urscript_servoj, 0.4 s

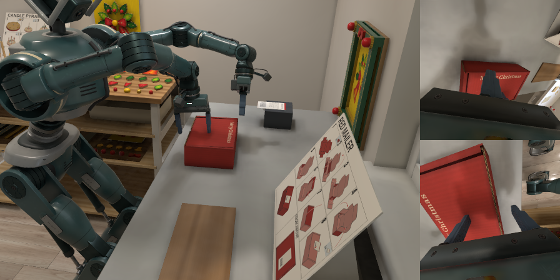R joints 111 -5 -116 86 -72 64 -9, 424 89 861, 11 1 -99, -99 -5 -11, 90. L joints 98 38 -104 69 121 -71 28, 578 189 899, 3 -42 -91, 5 -91 42, 0. Torso joints 310. Base. Camera 667 -1046 1408, -14 88 -45, 99 17 2
servoj([1.9311, -0.0904, -2.0289, 1.5037, -1.2579, 1.1162, -0.1577]) # right
rq_move(45) # right
servoj([1.7136, 0.6690, -1.8184, 1.2089, 2.1118, -1.2397, 0.4918]) # left
rq_move(255) # left
set_torso([0.310])
set_base([0.000, 0.000, 0.0000])

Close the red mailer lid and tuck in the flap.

servoj([1.9119, -0.0962, -2.0368, 1.4911, -1.2583, 1.1117, -0.1644]) # right
rq_move(46) # right
servoj([1.7085, 0.6967, -1.8024, 1.2102, 2.1320, -1.2544, 0.4588]) # left
set_base([0.000, 0.000, -0.0003])
